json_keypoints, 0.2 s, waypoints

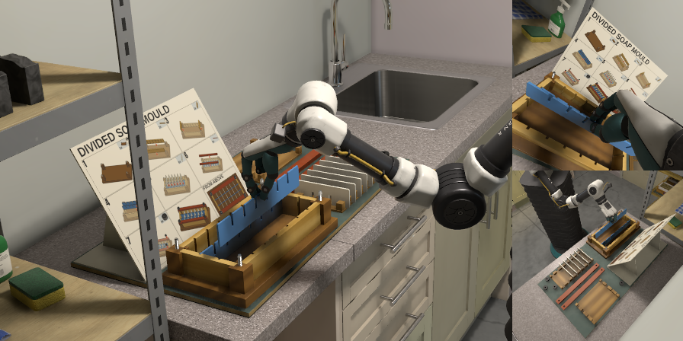R 543 -377 154, 7 -1 -100, 81 -58 7, 0, tips 15 40 124, 23 53 126, 7 54 125, -10 43 56, -22 42 51. Base. Camera 595 1069 815, -3 -92 -39, -100 6 -6
{"arm": {"points": [534.0, -376.1, 273.7, 534.8, -371.4, 153.4, 551.0, -382.9, 154.7], "thumb": [15.5, 39.9, 124.2], "index": [23.1, 53.4, 125.6], "middle": [7.2, 53.9, 124.9], "ring": [-10.0, 43.3, 55.8], "little": [-21.8, 41.6, 51.1]}, "base": [0.0, 0.0, 0.000]}

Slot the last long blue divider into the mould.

{"arm": {"points": [533.9, -375.6, 261.7, 535.7, -371.0, 141.4, 551.8, -382.7, 142.9], "thumb": [18.3, 56.0, 118.1], "index": [21.0, 43.4, 121.6], "middle": [6.1, 46.7, 121.5], "ring": [-10.2, 43.5, 55.7], "little": [-21.4, 41.6, 51.1]}, "base": [0.0, -0.2, 0.000]}
